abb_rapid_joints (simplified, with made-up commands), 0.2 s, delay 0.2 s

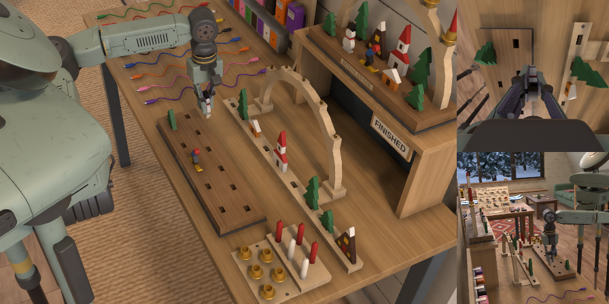R joints -67 103 82 101 76 94 76, 709 129 107, 1 0 -100, 93 -37 1, 11. Torso joints 610. Base. Camera -88 -684 1004, 53 49 -69, 68 -73 1
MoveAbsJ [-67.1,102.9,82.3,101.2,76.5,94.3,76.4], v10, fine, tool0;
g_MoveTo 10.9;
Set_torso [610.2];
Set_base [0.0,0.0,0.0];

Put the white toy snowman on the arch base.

MoveAbsJ [-77.5,102.2,79.3,118.7,74.2,93.0,69.2], v400, fine, tool0;
g_MoveTo 0.0;
Set_base [-0.1,0.0,0.0];
